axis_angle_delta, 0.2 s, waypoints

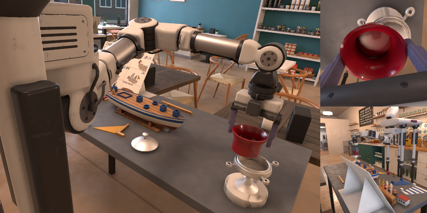R 643 -257 185, 0 0 -100, 0 -100 0, 99. Base. Camera 22 -380 502, 75 53 -40, 61 -79 8

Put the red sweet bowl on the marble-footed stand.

position: -0.8 -1.8 -0.1; gripper: 8.9
